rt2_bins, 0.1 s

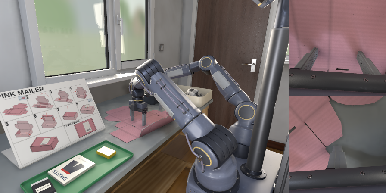R 612 -216 21, 0 0 -100, 86 -50 0, 0. L 570 48 15, 0 0 -100, -100 1 0, 89. Base. Camera -133 734 447, 66 -70 -28, -72 -69 1

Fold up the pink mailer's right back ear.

0 128 129 126 128 128 128 254 128 128 128 128 128 128 46 128 128 128
